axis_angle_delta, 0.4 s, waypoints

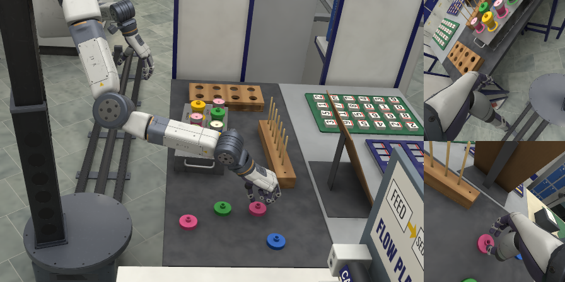R 507 -626 48, 4 4 -100, 97 -25 3, 27, tips 15 26 124, 24 68 125, 6 68 125, -10 40 66, -21 39 59. L 267 83 130, -23 18 -96, -78 55 29, 96, tips 15 12 123, 21 -106 124, 4 -106 125, -13 -107 122, -28 -104 102. Base. Camera 1 -1544 953, 29 77 -57, 95 -30 7

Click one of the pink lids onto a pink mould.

right position: -0.1 -0.1 -2.2; rotation: -0.98 -0.18 0.00 0.7; gripper: 2.7; thumb: 0.0 0.0 0.0; index: 0.0 0.1 0.0; ring: 0.0 0.0 0.0; little: 0.0 0.0 0.0
left position: 0.0 0.0 0.0
base: 0.0 0.0 0.0
